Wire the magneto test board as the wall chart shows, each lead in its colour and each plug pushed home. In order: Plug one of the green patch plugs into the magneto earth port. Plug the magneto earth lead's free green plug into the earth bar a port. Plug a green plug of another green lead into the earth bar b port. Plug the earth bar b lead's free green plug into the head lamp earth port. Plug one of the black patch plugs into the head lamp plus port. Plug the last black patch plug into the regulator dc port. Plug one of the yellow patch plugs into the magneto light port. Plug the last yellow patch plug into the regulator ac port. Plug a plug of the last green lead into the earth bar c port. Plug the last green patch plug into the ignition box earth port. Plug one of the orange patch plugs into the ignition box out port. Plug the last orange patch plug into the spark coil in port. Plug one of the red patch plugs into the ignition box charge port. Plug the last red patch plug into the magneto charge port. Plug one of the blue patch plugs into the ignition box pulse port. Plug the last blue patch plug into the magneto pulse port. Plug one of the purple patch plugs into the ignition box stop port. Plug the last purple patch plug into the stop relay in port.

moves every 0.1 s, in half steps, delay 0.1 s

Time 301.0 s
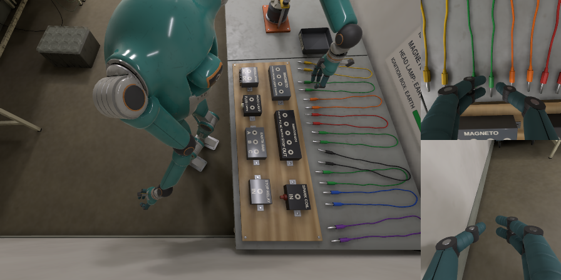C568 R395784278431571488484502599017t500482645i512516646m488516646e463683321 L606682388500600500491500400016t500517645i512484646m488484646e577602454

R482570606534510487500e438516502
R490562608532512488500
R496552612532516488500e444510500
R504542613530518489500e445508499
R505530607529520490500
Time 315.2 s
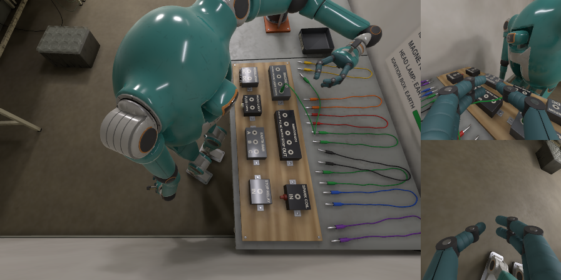C568 R406803302446575538506458591017t500482645i512516646m488516646e450687294 L592647366424514436436503577016t500517646i512484647m488483647e575630446

hold
hold
L507500519511498499500
L515500537521496498500
L518500549535494498500
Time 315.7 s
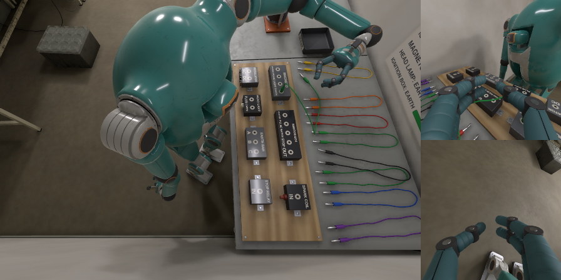C568 R406803302446575538506458591017t500482645i512516646m488516646e450687294 L593647368425518436435500576016t500517646i512484647m488483647e575627448

L518504554546492497500
L517506552551488494500
L517510550553484493500
L516514544554480492500
L513516538554478492500
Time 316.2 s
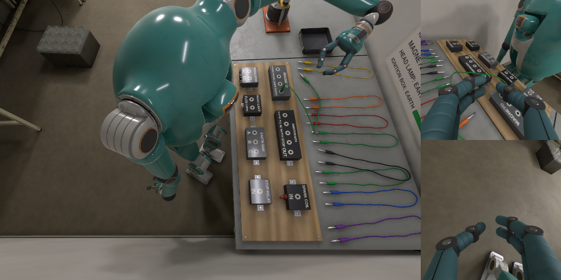C568 R406803302446575538506458591017t500482645i512516646m488516646e450687294 L598650382433548443427472562016t500517646i512484647m488483647e573612455

L511516535554474491500
L511518530553472489500
L509520527552468487500
L506524526549466486500
L506528524545464484500
